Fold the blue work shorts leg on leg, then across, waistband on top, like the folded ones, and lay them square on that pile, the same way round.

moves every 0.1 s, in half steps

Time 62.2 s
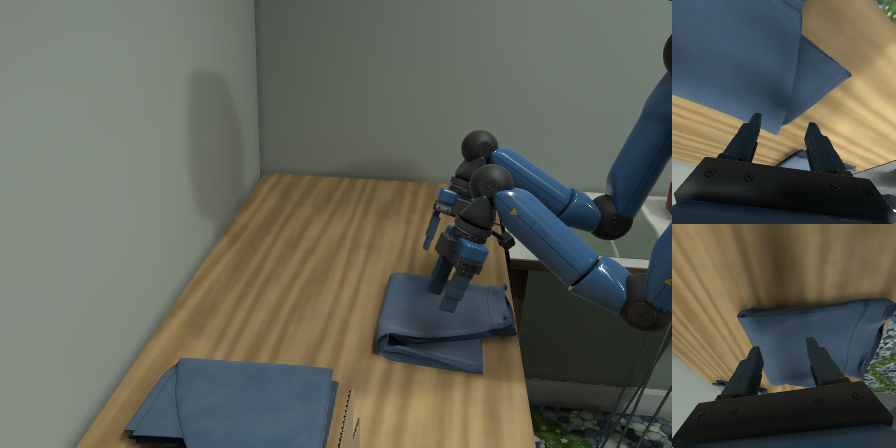C523 R554664593470592474595527485060e644646604 L546663543467594489524497403060e627645512

R476502502500500490500 L476502499503466497500
R477502503500500490500 L476504499503468497500
R478502502499500493500 L478504498503468497500
R478502502499500493500 L478502498504468499500
R478502502501500492500 L478502498504470499500
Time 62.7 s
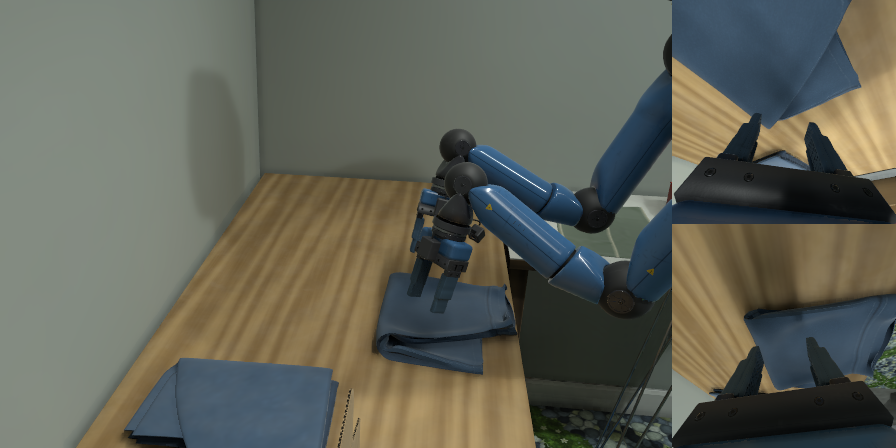C523 R548665594477594474597520485060e635643605 L540664542473595483550499414060e619641516

R478502502501500492500 L479504499503470497500
R480502501499500493500 L478504502503470497500
R480504501499500493500 L478504502503472497500
R480504501499500493500 L480504501504472499500
R480502501499500493500 L482504499504472499500
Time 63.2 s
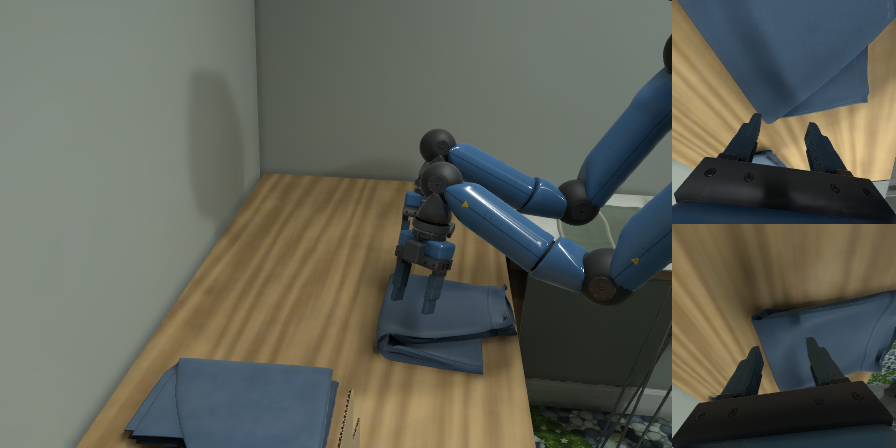C523 R542666594485595473598511485060e626638605 L534665542481596479574500433060e612637519

R483502501501502494500 L483504501502474499500
R483502501501502494500 L481504502502476499500
R483504501501500494500 L483506501503476497500
R483504501499500496500 L484504503504476499500
R484504500499500496500 L485504504503478500500
